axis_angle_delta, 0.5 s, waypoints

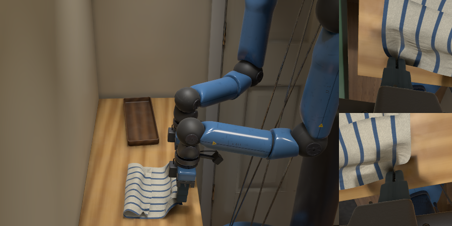R 389 -26 56, 8 -2 -100, -22 -97 0, 2. L 427 141 56, 8 -2 -100, -22 -97 0, 2. Base. Camera 726 1161 978, -21 -83 -52, -97 24 1

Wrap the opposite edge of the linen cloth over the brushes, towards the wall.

right position: 6.8 -1.7 5.0; rotation: -0.22 -0.98 0.00 6.4; gripper: 0.0
left position: 6.8 -1.7 5.0; rotation: -0.24 -0.97 0.00 6.3; gripper: 0.0
base: 0.0 0.0 0.0
